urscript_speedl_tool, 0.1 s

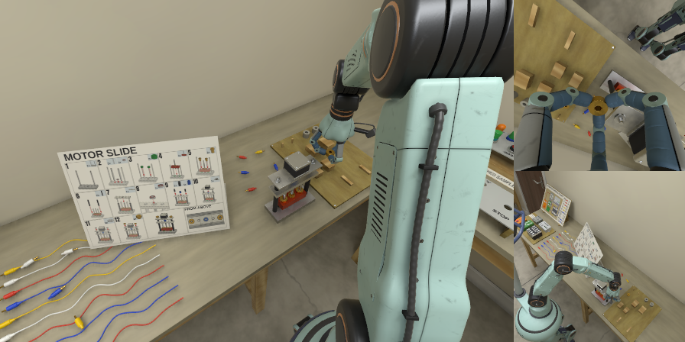R 220 522 534, 1 100 -1, -80 0 -60, 19, tips 0 -20 132, 15 9 132, -15 7 132. Base. Camera 697, 0 74 67, 100 0 0

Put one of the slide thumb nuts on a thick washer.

speedl(in_tool([-0.054, 0.144, -0.120, 0.01, 0.02, 0.15]), a=5)
rq_move(247)
set_thumb([0.000, 0.000, 0.000])
set_index([0.000, 0.000, 0.000])
set_middle([0.000, 0.000, 0.000])
set_base([0.000, 0.000, 0.00])
